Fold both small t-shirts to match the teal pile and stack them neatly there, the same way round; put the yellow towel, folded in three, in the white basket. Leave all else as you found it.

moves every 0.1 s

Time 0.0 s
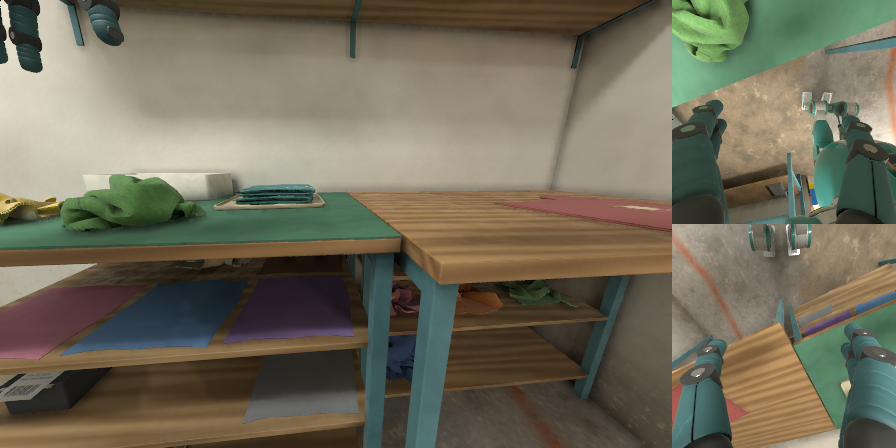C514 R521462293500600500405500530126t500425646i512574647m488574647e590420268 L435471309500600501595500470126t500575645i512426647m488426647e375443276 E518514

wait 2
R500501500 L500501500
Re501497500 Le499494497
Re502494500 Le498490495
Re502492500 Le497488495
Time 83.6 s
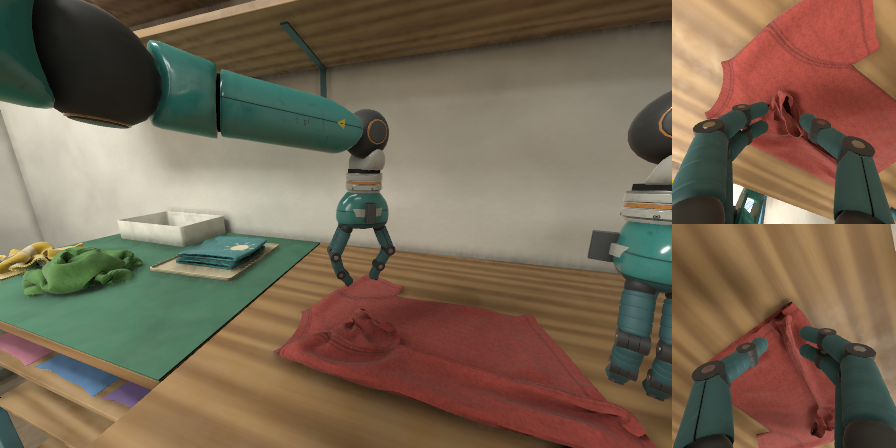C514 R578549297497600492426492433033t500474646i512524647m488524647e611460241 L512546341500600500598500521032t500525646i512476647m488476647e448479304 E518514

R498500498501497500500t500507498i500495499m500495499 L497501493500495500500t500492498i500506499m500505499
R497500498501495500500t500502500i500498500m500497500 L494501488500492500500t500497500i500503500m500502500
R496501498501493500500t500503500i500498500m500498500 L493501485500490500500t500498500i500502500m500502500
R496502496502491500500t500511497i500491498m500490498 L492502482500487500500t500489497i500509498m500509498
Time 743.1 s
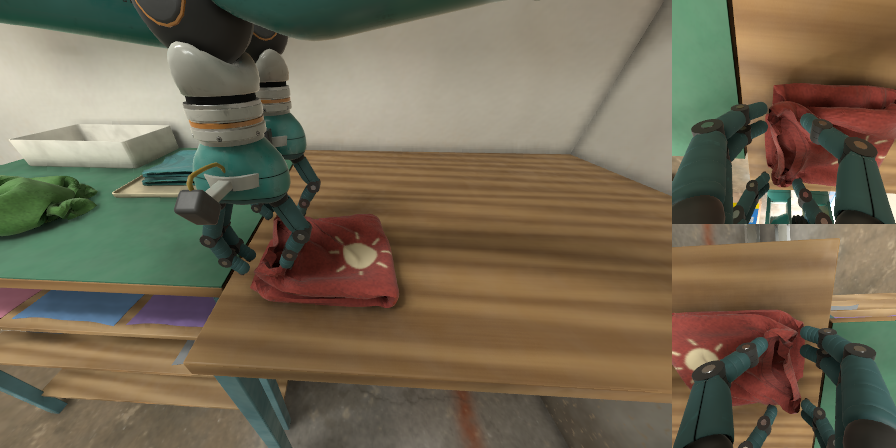C536 R478550301502600500400502505036t500473646i512526647m488526646e548478280 L480549330502600499600498496036t500527645i512474647m488474646e417480289 E506536

R494509500500500496500 L497507502500500496500
R490505499500500495500 L494505502500500495500
R486502499500500494500 L490503503500500494500
R484502499500500494500 L488502503500500494500
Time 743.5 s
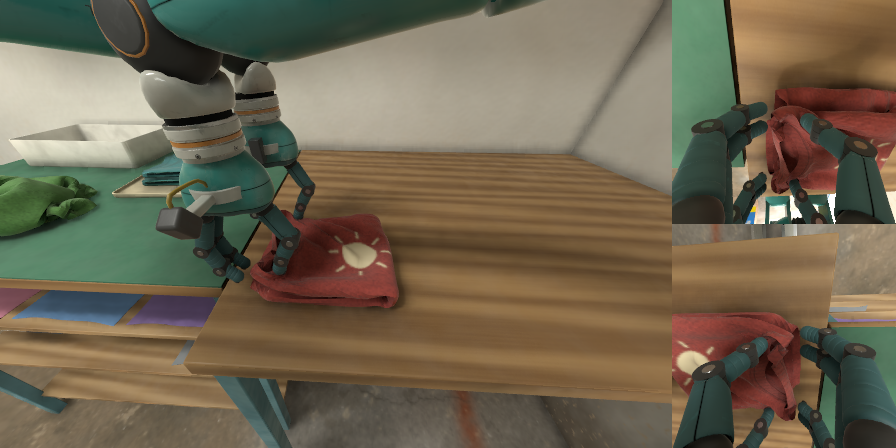C536 R474552300509600499401509505036t500473646i512526647m488526646e539479278 L477552331509600499600491495036t500527645i512474647m488474646e413482287 E506536

R486503500500500495500 L489503503500500494500
R489504500500500495500 L492504503500500495500
R494506500500500493500 L496506502500500494500
R497507500500500491500 L498508501499500492500
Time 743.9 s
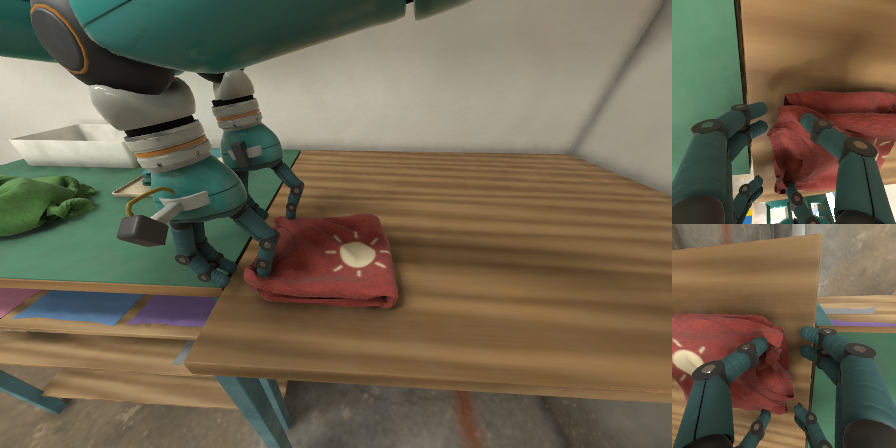C536 R470554300518598499402518505036t500473646i512526647m488526646e527480274 L474553332517599499598483495037t500527645i512474647m488474646e408484284 E506536

R499509500500500492500 L500510500499500492500
R500509500500500493500 L500511501500500494500
R501507500500500495500 L501509500500500496500
R500505500500499497500 L501506500500500497500
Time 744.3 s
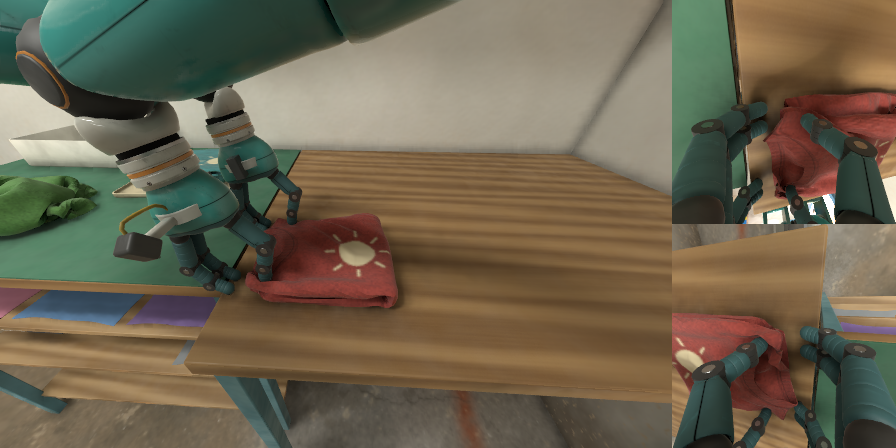C536 R470557300528596498404528505035t500473646i512525646m488525646e519482270 L474557332526596499596474495036t500527645i512474646m488474646e406487282 E506536

L501504500
R501504500500500499500m500501501 L500504500
Ri500502501m500502501
hold
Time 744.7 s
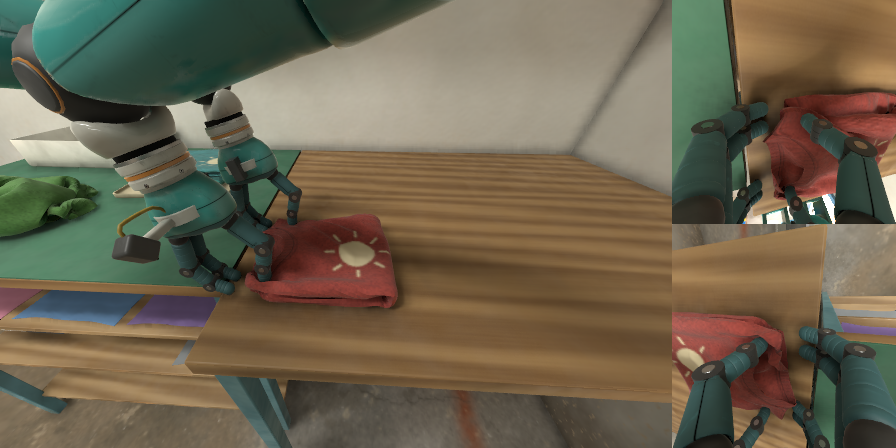C536 R470558300529596499404529505034t500473646i512524646m488524646e517482269 L474558333527596499596473496036t500527645i512475646m488475646e405488282 E506536

Rt500505500i500498501m500498501 Lt500496501i500503501m500503501
R503504500500500498500i500497501m500497501 L502504500500500499500m500504501
R504504500t500505500i500497501m500496501 L503504500500500498500t500495500i500504501
R505504501500500497500t500506500i500497501m500497501 L504504499500500497500t500494500i500504501m500504501
R506504501500500497500t500506500i500497501m500496501 L504504499499500497500t500494499i500504500m500504500
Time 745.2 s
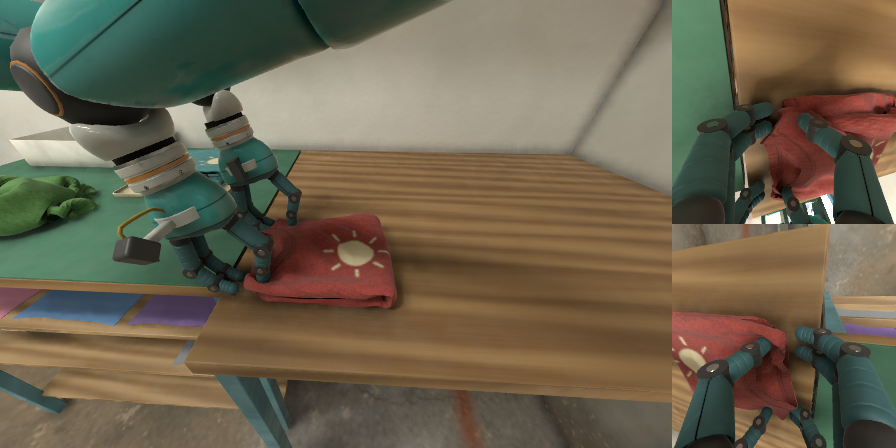C536 R470558300531595499405531505024t500478646i512519646m488519646e517483268 L475558333530596499595470496026t500523646i512480646m488480646e405489282 E506536

R505504501500500497500t500506500i500497501m500496501 L503504499499500497500t500494500i500504501m500504501
R504504500499500497500t500506500i500497501m500496501 L504504500500500496500t500494500i500504501m500504501
R504503500500500497500t500506500i500497501m500496501 L503503500500500496500t500495500i500503501m500504501
R504503500500500497500t500506500i500497501m500496501 L503503499499500497500t500494499i500504500m500504500
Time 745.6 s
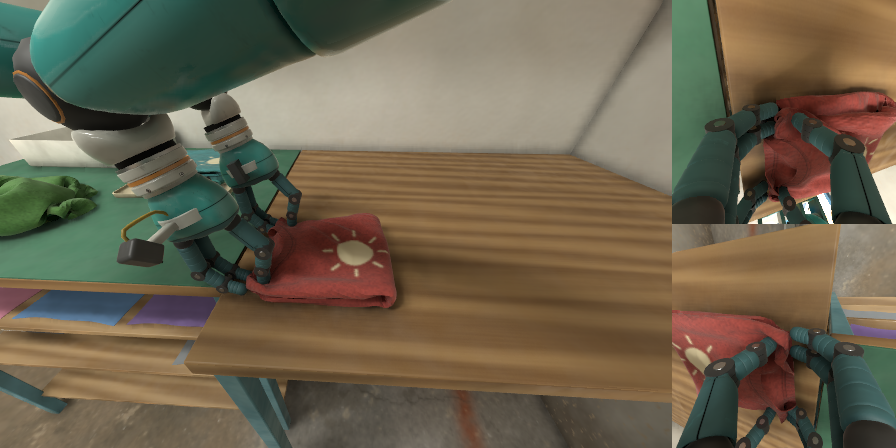C536 R472558300535594498406535504013t500484646i512514646m488513646e515483267 L477558333534594499594465496014t500517646i512486646m488486646e404490281 E506536

R504503501t500506499i500496500m500496500 L503503499t500494499i500505500m500505500
R504503500t500507499i500496500m500495500 L503503499t500494500m500505500
R504503500t500502499i500495500m500494500 L503502499i500504500m500505500
R503502501 L503502499t500500499i500505500m500505500
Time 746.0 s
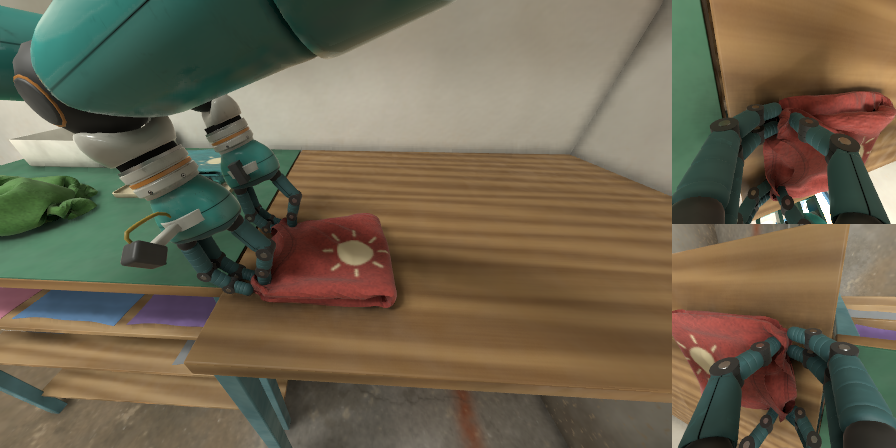C536 R473558300536593498407536504006t500488646i512511647m488510647e515483267 L478558332536593498593464496007t500513646i512489647m488489647e405490281 E506536

Ri500495500m500493500 L502502499500501500500i500505500m500507499
R502502500i500494500m500493499 Lt500500499i500506500m500507499
Rt500501500i500494500m500492499 L501502500i500506500m500507499
Ri500493499 Lt500499500i500506499m500507499
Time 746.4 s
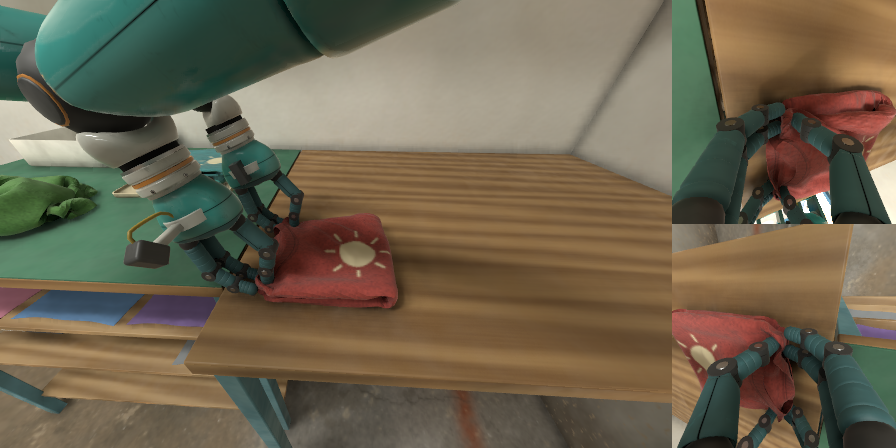C536 R474558300536593498407536504003t500486646i512508648m488505648e516483268 L478558332536593498593464495006t500516646i512493648m488493648e405490281 E506536

Ri500495499m500497499 Li500507499m500507499
Rt500513495i500490495m500490495 Lt500488496i500509496m500509496
Rt500523489i500483491m500482490 Lt500478489i500516491m500516491
Rt500529483i500478487m500477486 Lt500470484i500521487m500522487
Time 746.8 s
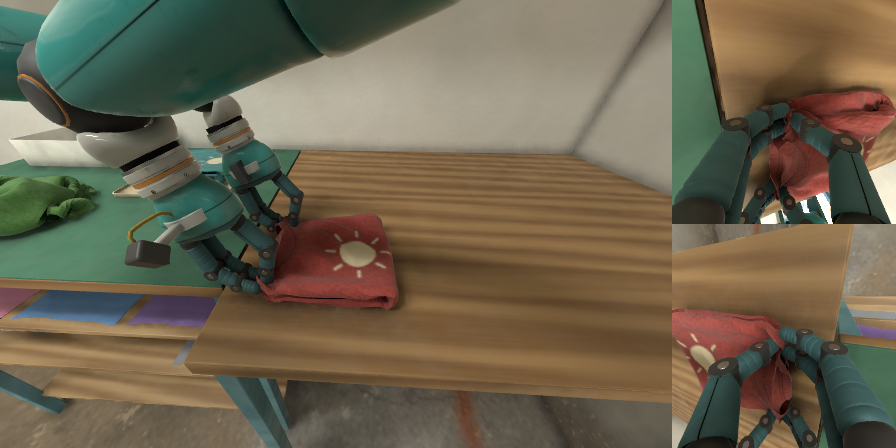C536 R474558300536593499407536504000t500488645i512503646m488503647e516483268 L478558332536593498593464495000t500514645i512498647m488497647e405490281 E506536

Rt500527484i500481489 Lm500521488
Rt500526485m500478487 Lt500474486
hold
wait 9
R500501500500500501500 L500500499
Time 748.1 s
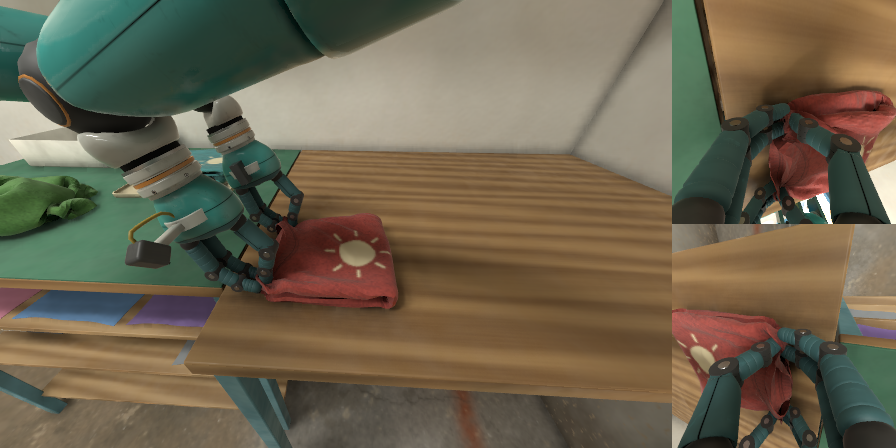C536 R474558300536593498407537504000t500489645i512501645m488502647e516483268 L478558332536593498593464495000t500512645i512498646m488497646e405490281 E506536

R500499500500500502500 L500498499500500501500
R500497500 L500496500500500502500
R500494500500500503500 L500494501500500503500
R499492500500500503500 L499492501500500503500
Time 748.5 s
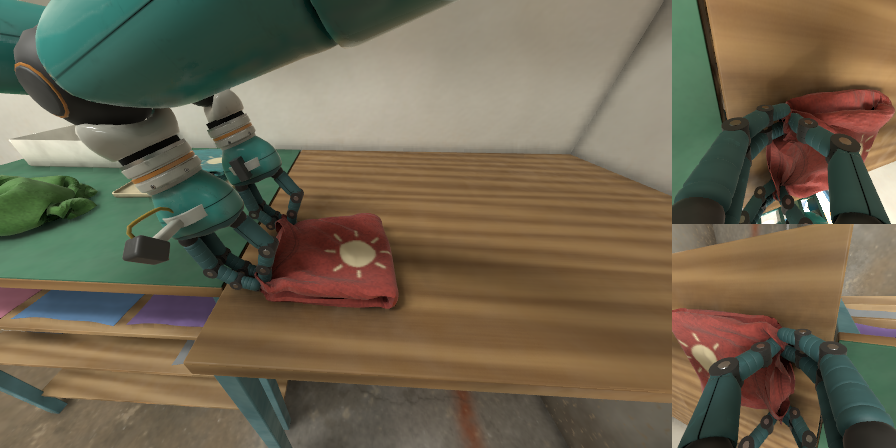C536 R474556300534594499406534504000t500489645i512501645m488502647e519482270 L478557332534594498594466495000t500511644i512499646m488497646e405489282 E506536

R500490501500500504500 L500490501500500503500
R500490501500500504500 L499489501500500503500
R500490501500500503500e509490506 L499490500500500503500
R499490500499500503500 L500490500500500503500
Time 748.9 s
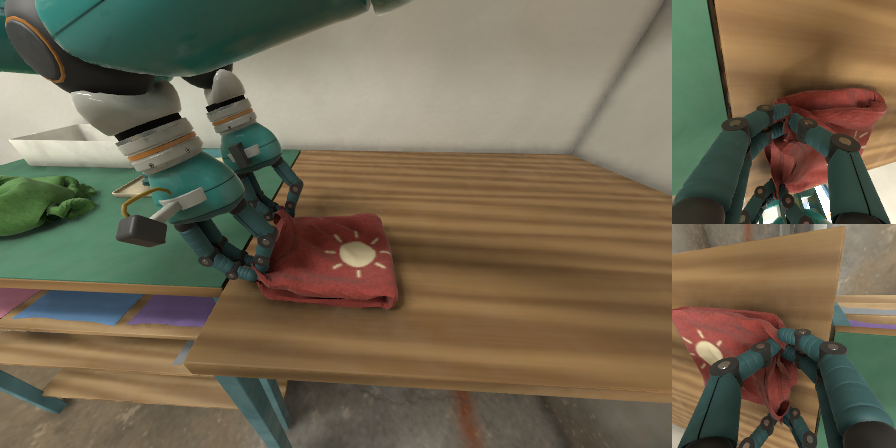C536 R473552300529596499404529504000t500489645i512501645m488502647e523479273 L478552332530595498595470495000t500511644i512499646m488497646e405486283 E506536

R500490500499500503500 L500490500500500504500
R500492500500500503500 L500492501
R500493501500501502500 L500493501500500502500
R500495500500501502500 L499494500500500502500
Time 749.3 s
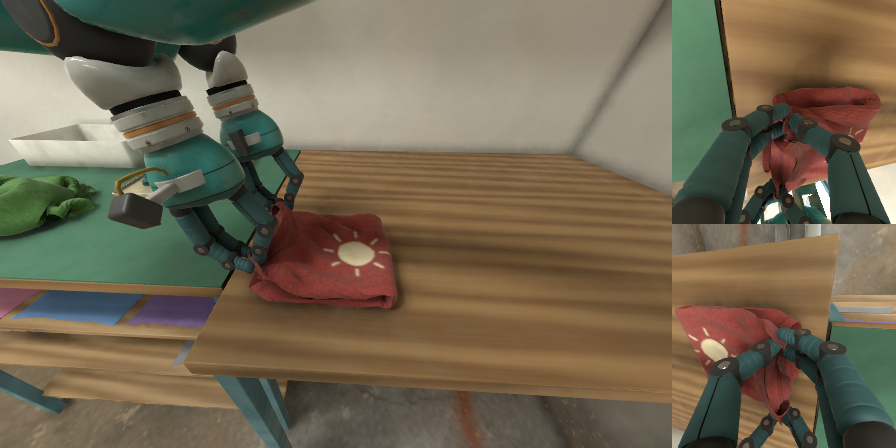C536 R473548301525597499403525505000t500489645i512501645m488502647e526476274 L478548333526597499597474495000t500511644i512499646m488497646e407483284 E506536

R500496500 L499496500
R500498500
hold
hold
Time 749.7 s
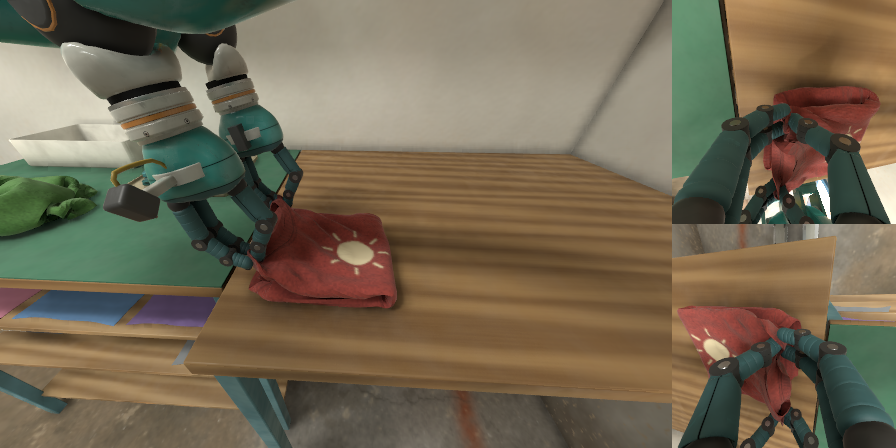C536 R473547301524597499403524505000t500489645i512501645m488502647e527476275 L477547333525597499597475495000t500511644i512499646m488497646e407482284 E506536

R500506500 L500505500
R499511499 L500511499
R499514499 L500514499
R500512499 L499512499
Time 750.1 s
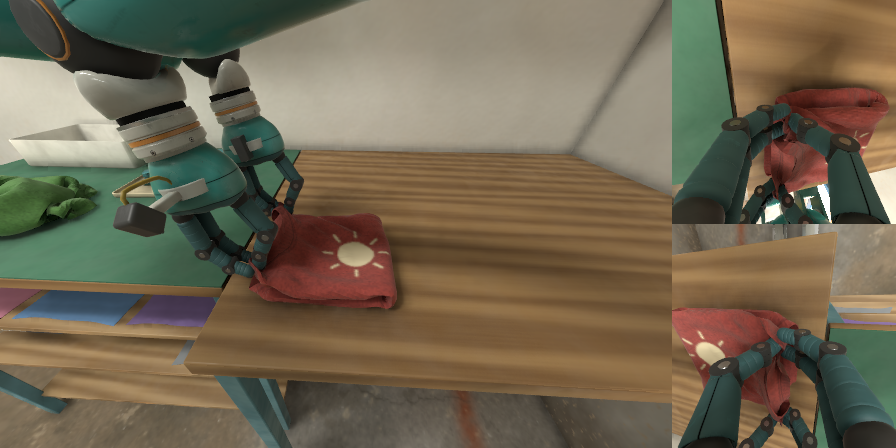C536 R473551301524597499403524505000t500489645i512501645m488502647e526478274 L477551333525597499597475495000t500511644i512499646m488497646e407484284 E506536

R500508499 L499508500
hold
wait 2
R500500500t500521488i500487492m500483490 L500500499t500479489i500515491m500516491
R499499500t500503496i500506499m500502497 L499499499t500497497i500496498m500497498
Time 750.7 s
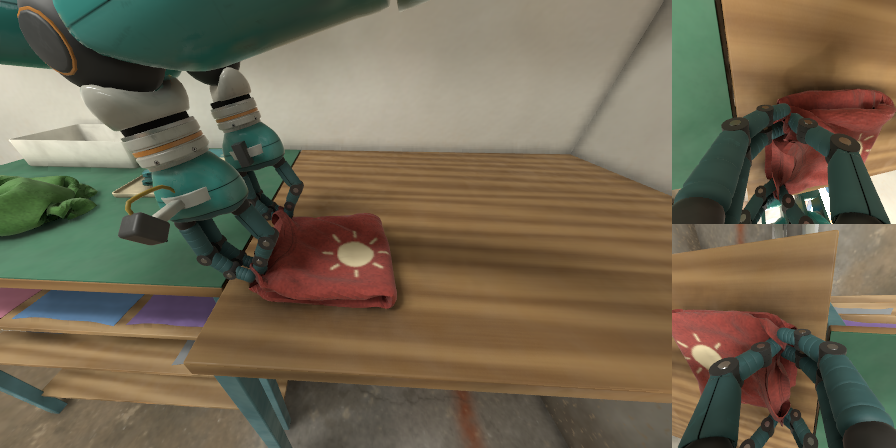C536 R473553300524597499403524505000t500489645i512501645m488502647e526479274 L477553332525597499597475495000t500511644i512499646m488497646e407485284 E506536

R498498500t500482501i500525502m500519500 L498498500t500518501i500480501m500480501
R498498500t500473501i500532502m500532500 Lt500526501i500467501m500474501
R499498500t500471502i500528502m500533501 L499498500t500528502i500468501m500473501
R499498501t500485500i500518500m500520500 L499498500t500515501i500480500m500480500
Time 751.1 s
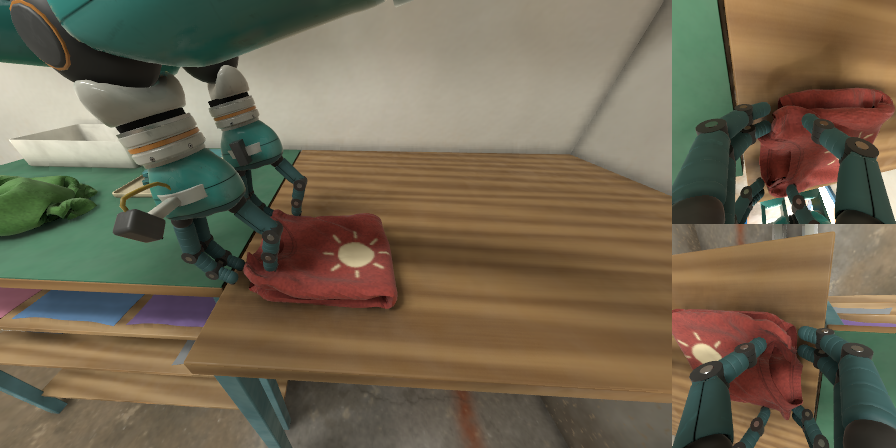C536 R472552300524597499403524505043t500467645i512527647m488528647e525479274 L477552332525597499597475495042t500533645i512472647m488475647e407485284 E506536

R499498501t500495500 L498498500t500505500
R498499500 L498499500i500498500m500495500
R499499499t500501500 L499499500t500499500
hold
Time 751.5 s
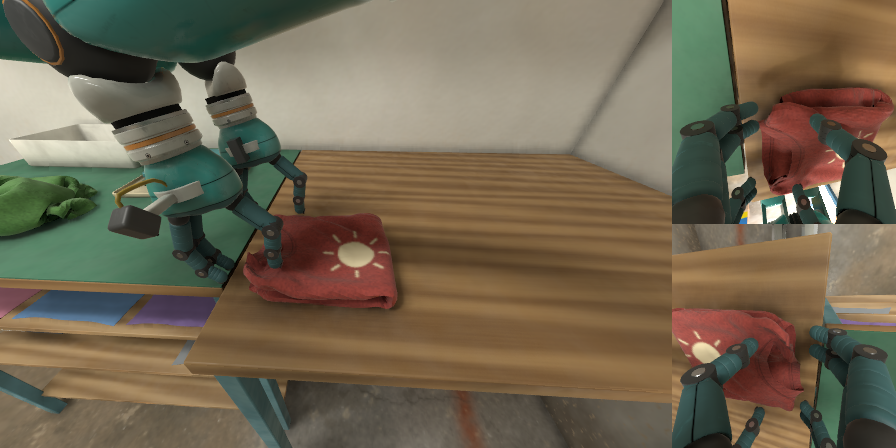C536 R472551300524597499403524505057t500462645i512536647m488536646e525478274 L476551332525597499597475495057t500538645i512464647m488464647e406484284 E506536

hold
hold
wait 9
R500502500 L500502499500500501500
R500504501 L500504499
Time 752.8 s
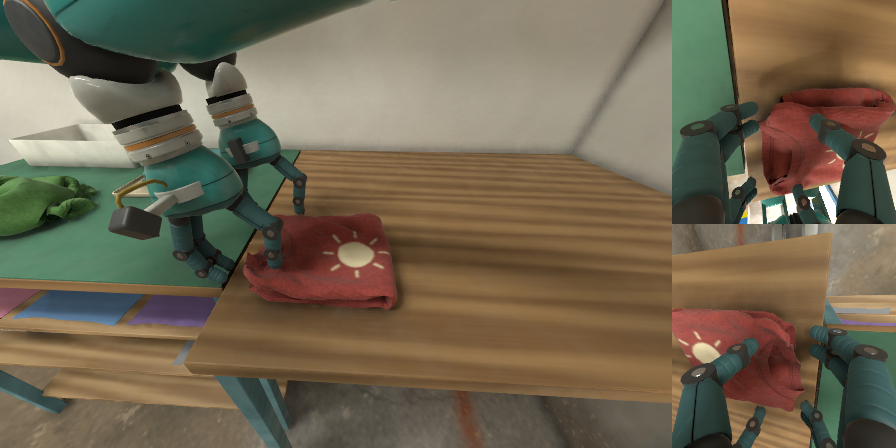C536 R472552300524597499403524505057t500463645i512536647m488536646e525478274 L476552332524597499597476495056t500537646i512464647m488464647e406484284 E506536

R501505501500499501500 L501505500
R501507500 L501507500500500501500
R501509501500500501500 L501509499500500502500
R501510501500500501500 L502510498
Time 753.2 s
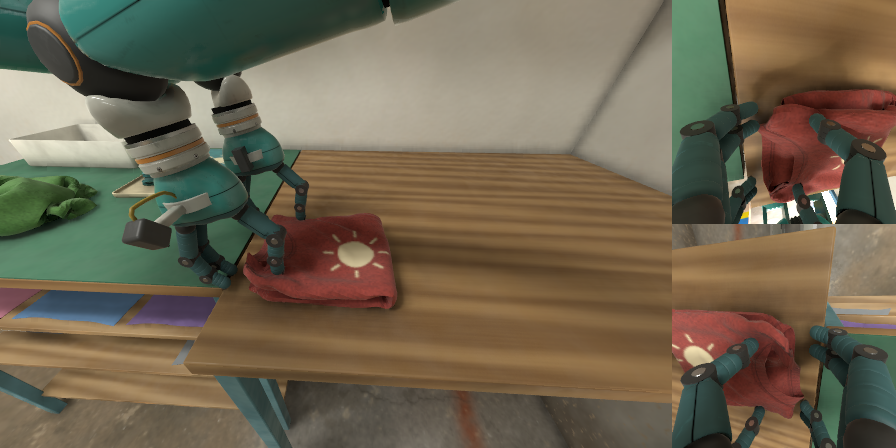C536 R472555301523597499403523505057t500463645i512536647m488536646e525480273 L476555332522598499597478495056t500537646i512464647m488464647e407485284 E506536

R501509501500500501500 L502509498500500501500
R501508500500500501500 L501508499500500502500
R501506500 L501506500
R501506500500500501500 L501505500
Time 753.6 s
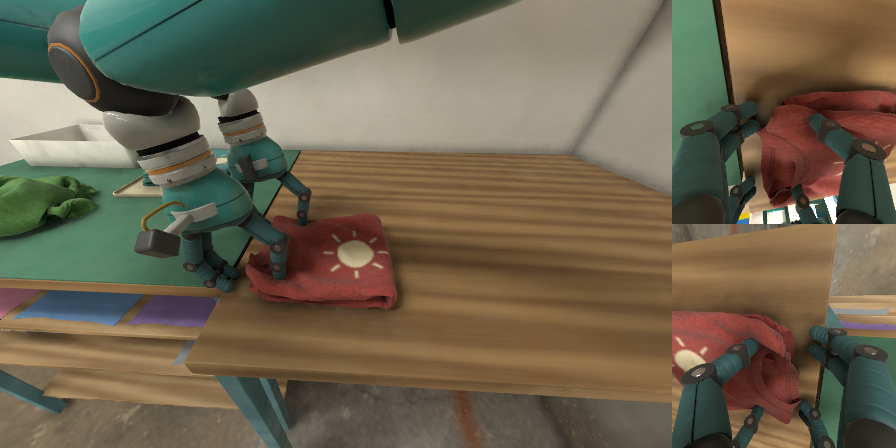C536 R472557301521598499402521504056t500463645i512535646m488535646e526482274 L477557332520598499598480495056t500537646i512464646m488464647e409487284 E506536

hold
Rm500501501 L500505500
Ri500502501
Lm500499500
Ri500503502m500503502
L501504500500500499500
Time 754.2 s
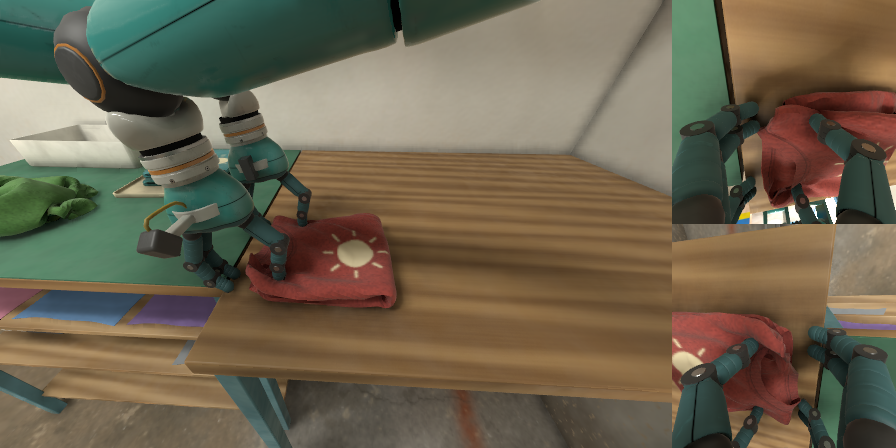C536 R472557301520598499402520505055t500463645i512534646m488534646e527482274 L477558332519598499598481495056t500537646i512465646m488465646e409487285 E506536

Ri500504502 Li500499501
hold
Ri500505501m500504501 Lm500499501
hold
Rt500501501m500505501 Lt500499499
Ri500506501 Li500499501m500499501
Rt500504500i500498501m500498501 Lt500496500i500504501m500503501
R503506500500500499500t500506499i500496500m500496500 L502505500500500500500t500495500i500505500m500505500
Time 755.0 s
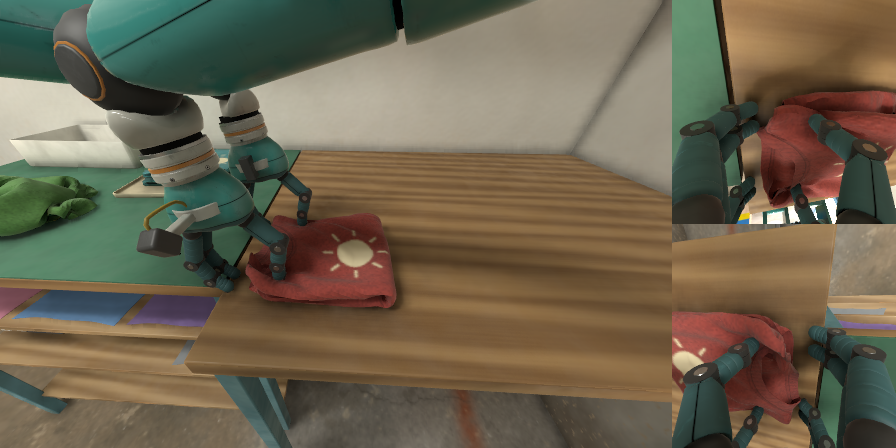C536 R472557301520598499402520504054t500464646i512535646m488535646e527482274 L477557332519598499598481495055t500536645i512464646m488464647e409487285 E506536

R504507500500500501500i500495500m500495500 L503506500
R506507500t500505500i500495500m500495500 L505506499t500495500i500505500m500505500
R507506500500500498500t500505500 L505505499499500498500t500495500i500504500m500504500
R507506500500500496500i500496500m500496500 L505505499i500504500m500504500
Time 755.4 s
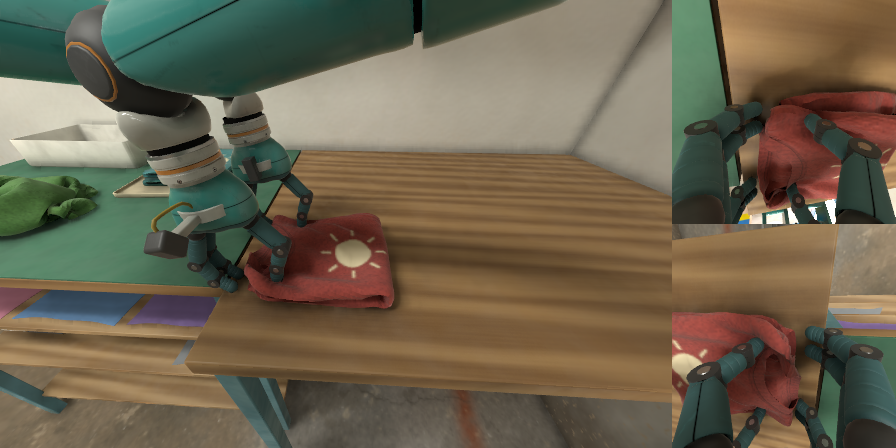C536 R473558301518598499402518504044t500470645i512531646m488531646e530482275 L478558332519598499598481495045t500531645i512469646m488469646e410487285 E506536

R506506500t500505500i500496500m500496500 L504505500499500497500t500496500i500504500m500504500
R506506500499500496500t500505500i500496501m500496501 L504505500500500497500t500496500i500504501m500504501
R507506500499500496500m500496501 L504505499500500497500t500496500
R506506500500500496500t500504500i500497501m500497501 L505505499499500497500t500496500i500503501m500503501
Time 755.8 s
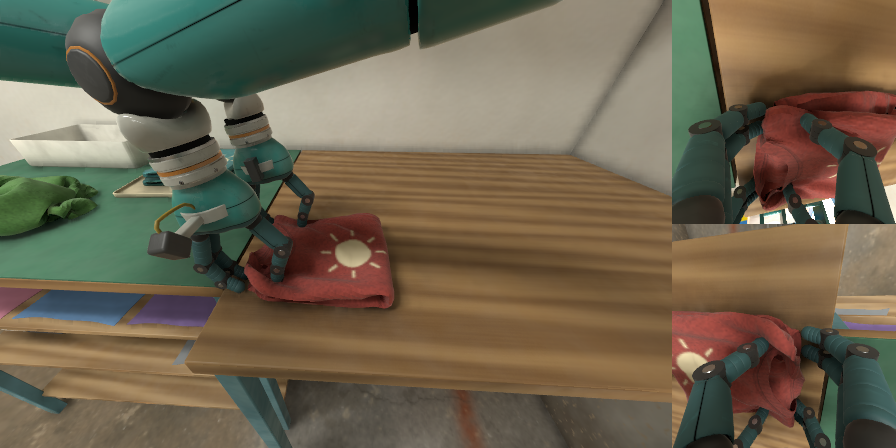C536 R474558301521598499402521504035t500475645i512526646m488526646e529482275 L479558332521598500598479495036t500526645i512473646m488473646e410487285 E506536

R507506500500501496500t500504500i500496501m500496501 L505506499499500496500t500496500i500504500m500504500
R507506500500501495500t500504501m500496501 L505506499t500496500i500504500m500504500
R506506500499500495500t500504501i500497501 L504506499500500496500t500496501i500504501m500504501
R506506500499500495500t500504500i500497501m500496501 L504505499499500495500t500496501i500503501m500503501
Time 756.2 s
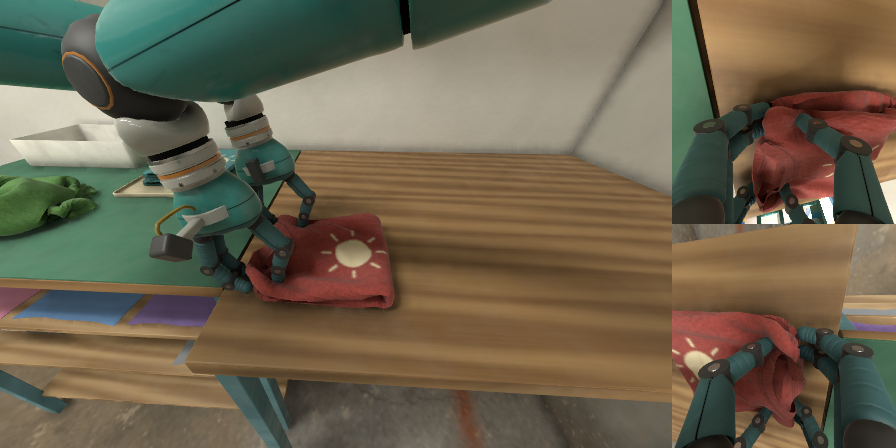C536 R476558301525597499403525504025t500480646i512522646m488521646e528482274 L481558332525597500597475496027t500521645i512478646m488477646e410488284 E506536

R506506500500500494500t500505500i500497501m500496501 L504505499499500495500t500496501i500503501m500503501
R506506500500500493500t500505500i500497501 L504506500499500494500t500495500i500504501m500504501
R506506501499500493500t500504500i500497501m500497501 L504506499499501494500t500494500i500504501
Rt500505500i500497501m500497501 L503506499500500496500t500494500i500504501m500504501
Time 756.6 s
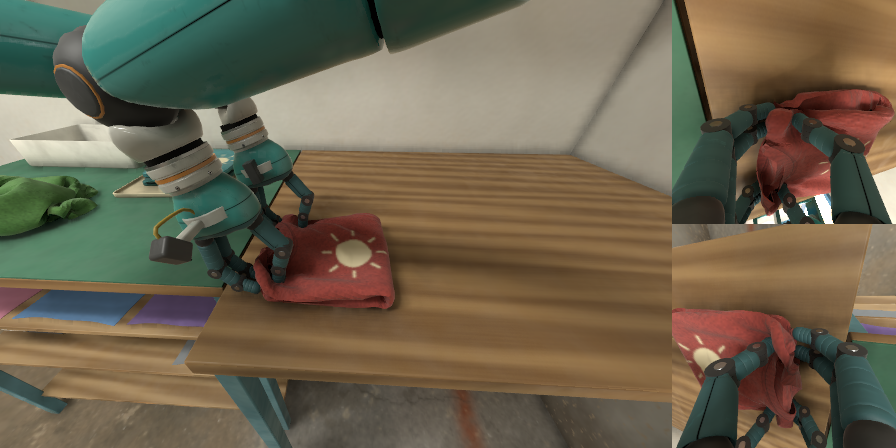C536 R477558301532595498405532504014t500485645i512517646m488516646e524483272 L482558332533595499594467495017t500516646i512483646m488482646e408490283 E506536

R505505500500500498500t500505500i500497501m500497501 L504505499500500498500t500494500i500504501m500504501
Rt500505500i500497501m500497501 Lt500494499i500505500m500504500
Rt500499500i500496501m500496501 Lt500499499i500505500m500505500
Ri500496500m500495500 Li500506500m500505500
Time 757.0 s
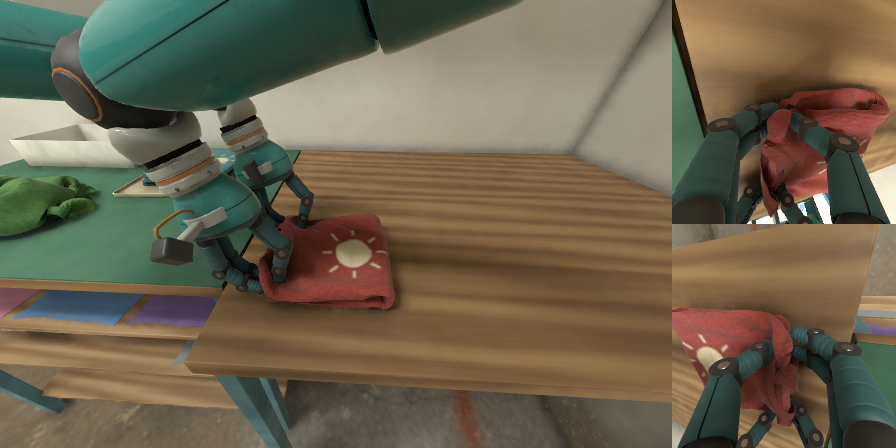C536 R478558301534594499406534504010t500487646i512514647m488514647e524483272 L483558332534594499594466495010t500513646i512487647m488485646e408490283 E506536

Ri500495500m500495500 Li500506499
Ri500495500m500494500 L501505500i500506499m500505500
Ri500495500 Lt500499500i500506500m500505500
Ri500495500m500494500 Li500505500m500505500
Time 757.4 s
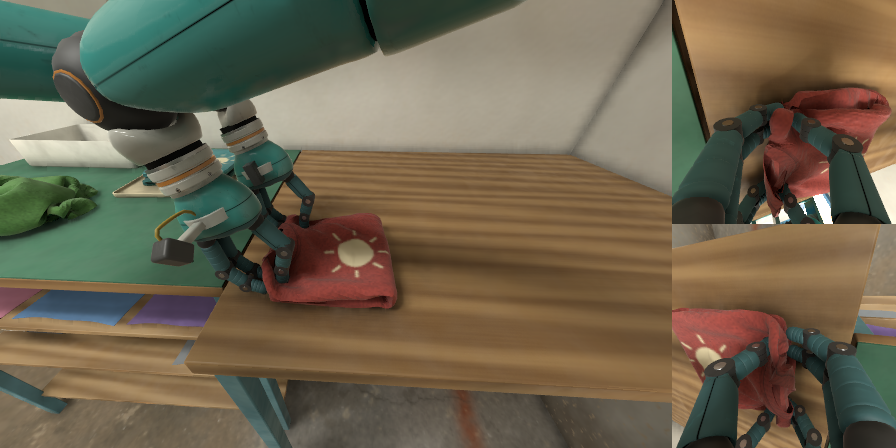C536 R478558301534594499406534504009t500483646i512510647m488509647e524483272 L483558332534594499594466495009t500516646i512492647m488488647e408490283 E506536

Ri500494499m500494499 Li500506500m500506500
Ri500494499m500493499 Li500507499m500506499
Ri500493499m500493499 Lt500497499i500503499m500502499
Rt500503499m500498499 Lt500486495i500509496m500509496
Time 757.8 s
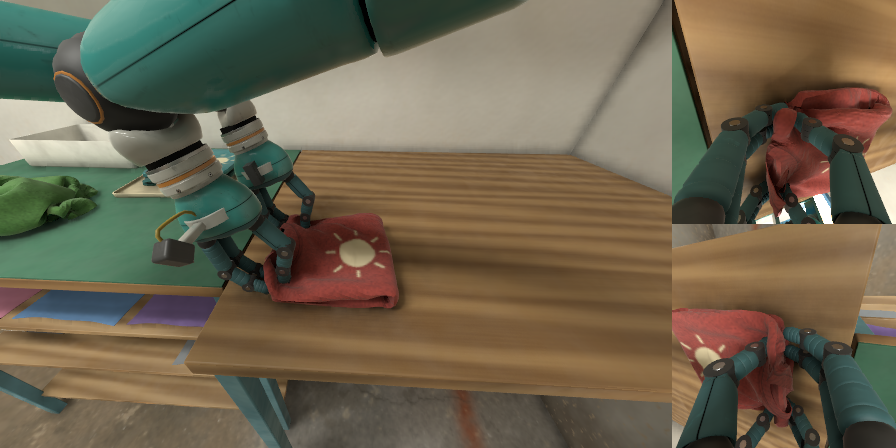C536 R478558301534594499406534504008t500482647i512507647m488506648e523483272 L483558332534594499594466495007t500518647i512497647m488491647e408491283 E506536

Ri500498499m500497499 Lt500476489i500515491m500517492
Rt500514494i500491495m500490495 Lt500470484i500521488m500523489
R501504500t500524489i500484491m500482491 L500504499m500521489
Rt500531484i500478488m500477487 Li500519489
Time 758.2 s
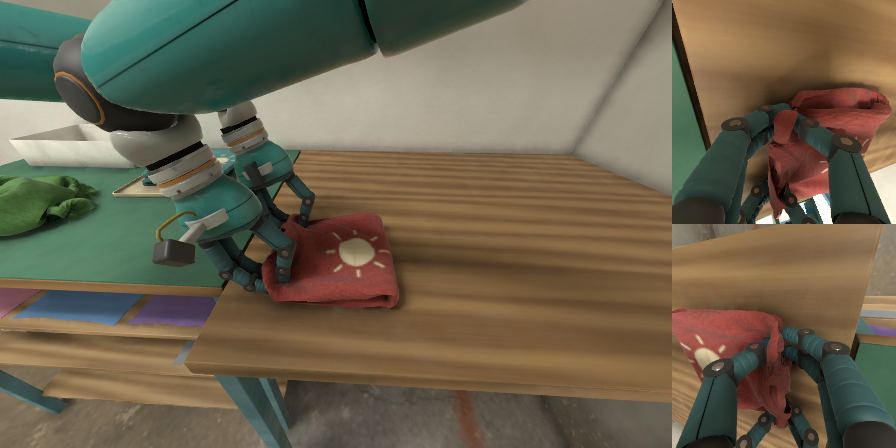C536 R478558301534594499406534504004t500483645i512505646m488504647e523483272 L483558332535594499594465495000t500513645i512499646m488493646e408491283 E506536

Rt500529485
R500503500
R500502500 L499502499499500501500
R500500500500500501500 L499500500
R500497500500500502500t500527486 L499498500500500502500
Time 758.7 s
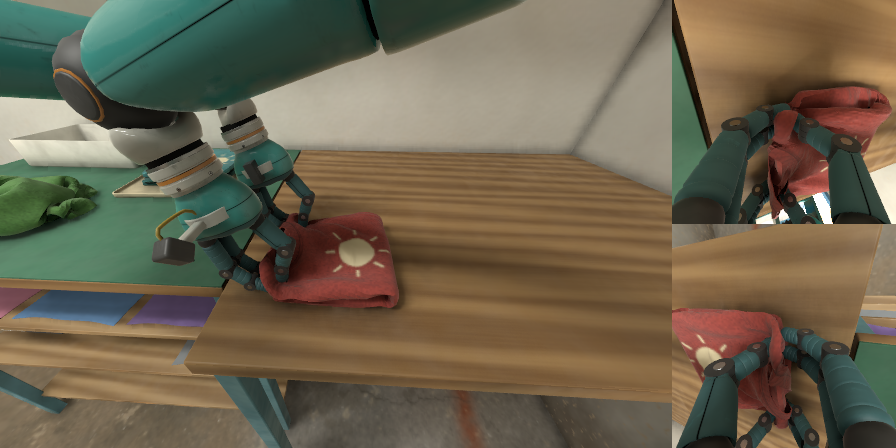C536 R478558301534594499406534504002t500485645i512504646m488504646e524482272 L483558331534594498594466496000t500513645i512499646m488494646e408490283 E506536

R500494500500500503500e507493505 L500495500500500503500
R500492500500500503500e507491505 L500492500500500503500
R499491500500500503500 L500491500500500503500
R499491500499500503500 L499491500500500503500
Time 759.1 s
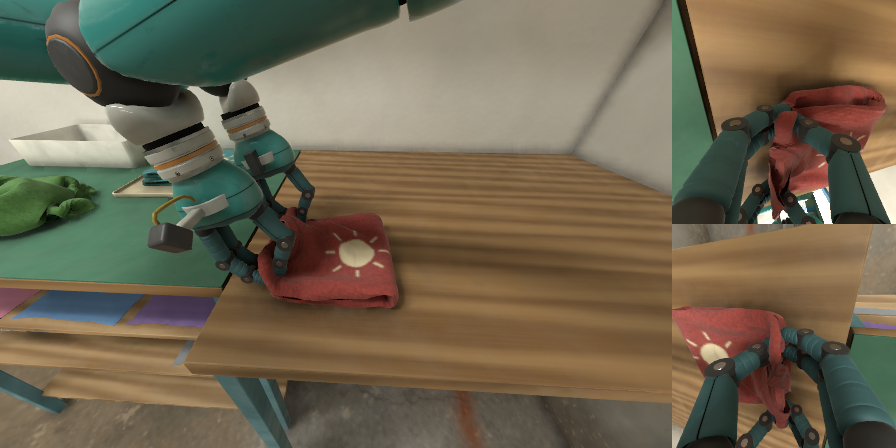C536 R478554301530595499405530504001t500485645i512504646m488504646e527479274 L482554331530596499595470495000t500512645i512499646m488494646e408488284 E506536

R499491500499500503500 L499490500500500503500
R500491500500501503500 L499491500
R500491499 L499492500500500502500
R500493499500500502500 L500493500500500503500
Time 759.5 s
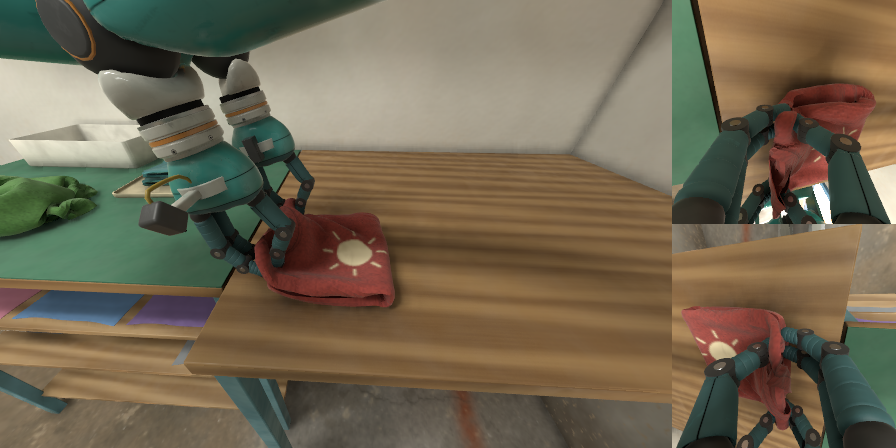C536 R478550301526596499404526505001t500485645i512504646m488504646e530477276 L482550331526596499596474495000t500512645i512499646m488494646e409485285 E506536

R499495500 L500494500
R500496500499500501500 L500496500499500501500
R500497500499500501500
hold
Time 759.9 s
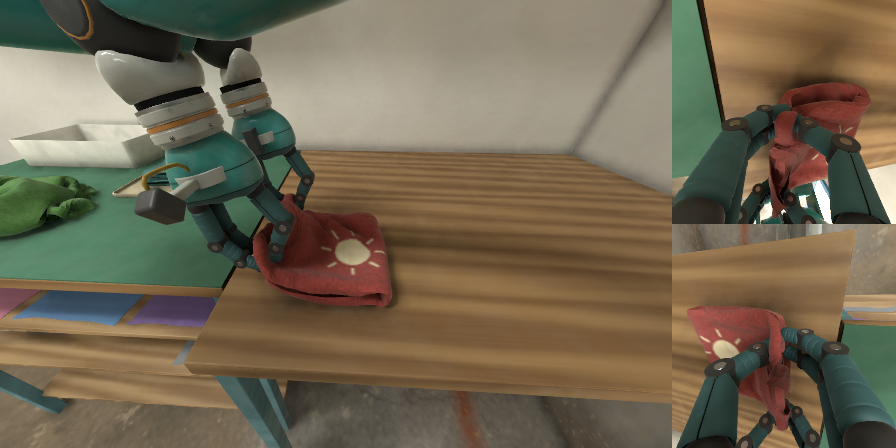C536 R478548301524597499403524505001t500486645i512504646m488504646e532476277 L482548332525597499597475495000t500512645i512499646m488494646e410483285 E506536

hold
hold
L500500500
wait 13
R499499502501500500500 L499500502501500500500
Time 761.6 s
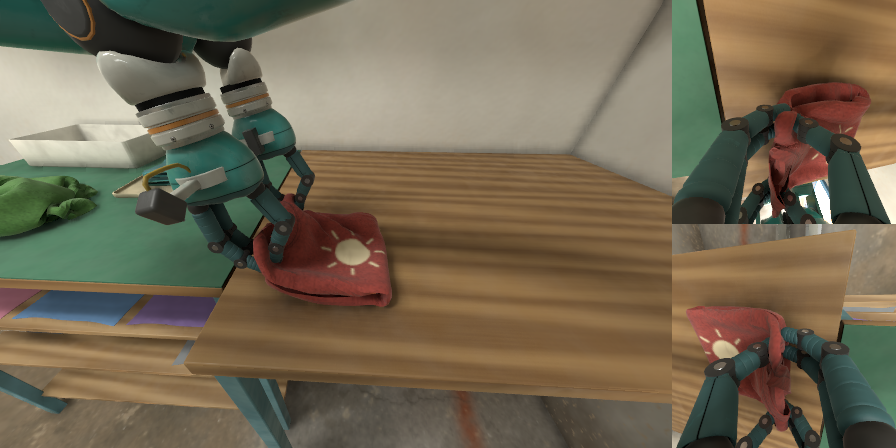C536 R477548301524597499403524505001t500486645i512504646m488504646e532476277 L482548332525597499597475495000t500512645i512499646m488494646e410483285 E506536

R499498505 L499498505
R499497509502500500500 L499497509502500500500
R499496512503499500500 L499496512503499500500
R498496514504499500500 L499495515503499500500
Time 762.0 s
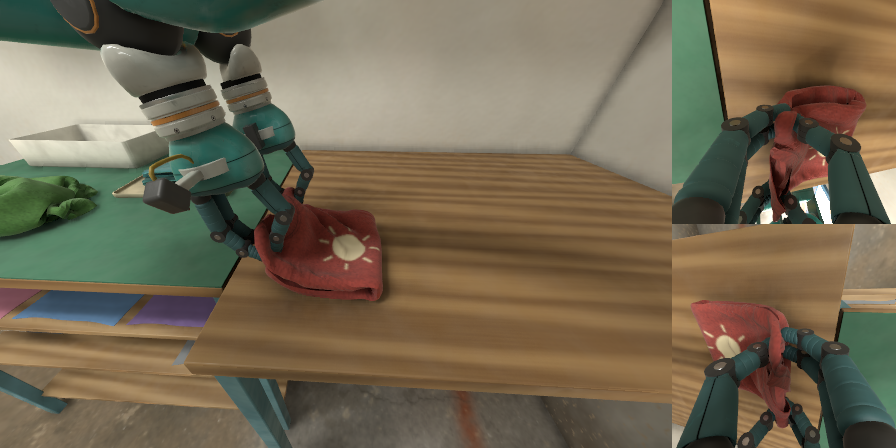C536 R477547305524597502403524505001t500486645i512504646m488504646e531475276 L481547336524597502597476495000t500512645i512499646m488494646e410483286 E506536

R498495516504500500500 L499495517504499500500
R498496518504500499500 L498496517504500500500
R497497518504499499500 L497498517504499500500
R497499518504498500500 L497498518504499500500
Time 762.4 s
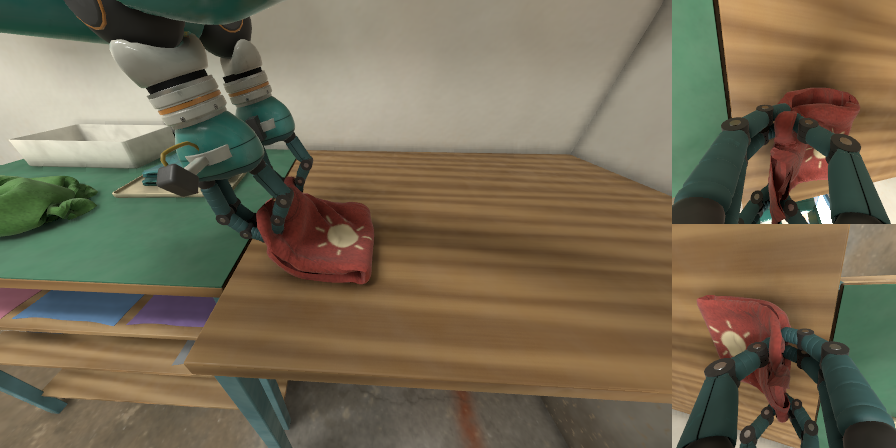C536 R476545313525597508403524506001t500486645i512504646m488504646e527474275 L480545343524597508597476495000t500512645i512499646m488494646e412482287 E506536

R497499518504498500500 L496499518504498500500
R498499518504498500500 L496499518504498500500
R497499517504498500500 L496500518504498500500
R497500516503498500500 L496500516503498500500
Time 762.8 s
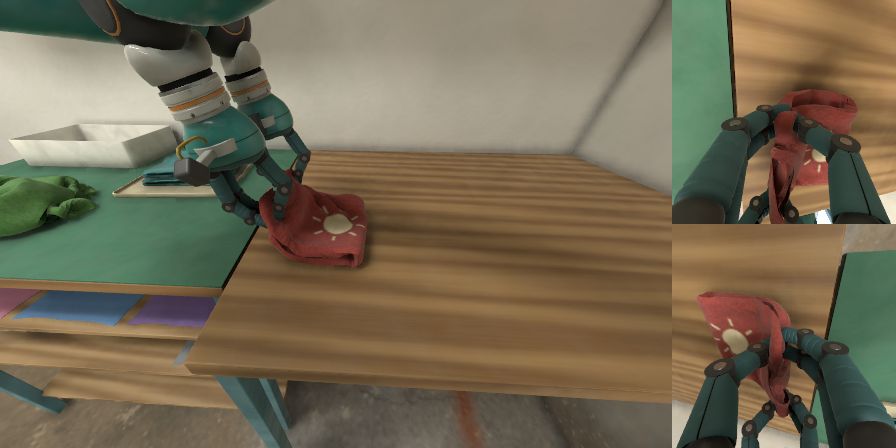C536 R475545321524596514403524504001t500486645i512504646m488504646e523474273 L479545351524596514597476496000t500512645i512499646m488494646e414481287 E506536

R497500514503499500500 L496500513503499500500
R498500510502499500500 L497499510502499500500
R499500506 L498499508502499500500
R499500503501499500500
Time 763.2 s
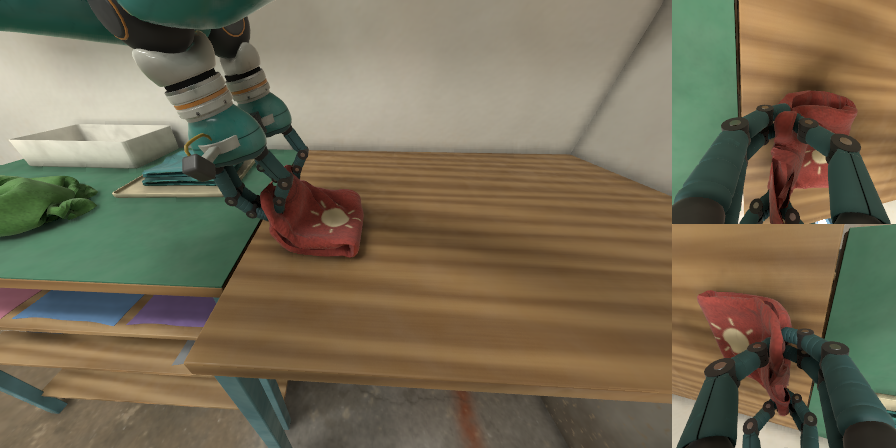C536 R474545324524596516403524503001t500486645i512504646m488504646e519475271 L478545355524596517597476497000t500512645i512499646m488494645e416481288 E506536

hold
hold
hold
R501500500
B500501499
